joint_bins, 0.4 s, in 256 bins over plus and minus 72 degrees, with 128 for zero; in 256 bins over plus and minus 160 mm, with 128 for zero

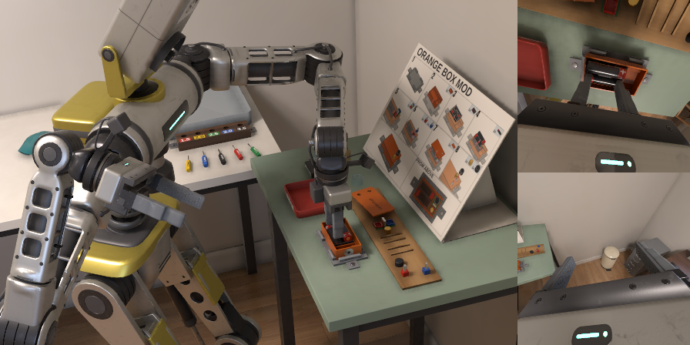R joints 3 67 70 140 -92 99 3, 310 -381 1250, 93 2 -37, 18 -90 39, 110. L joints 82 33 -94 108 -99 84 108, 396 96 885, 0 0 -100, 53 -85 0, 42. Torso joints 415. Base. Camera 772 -1229 1910, -32 78 -54, 94 32 -9

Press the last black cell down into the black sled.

128 128 128 128 128 128 128 255 126 129 127 121 127 126 120 97 129 128 128 128
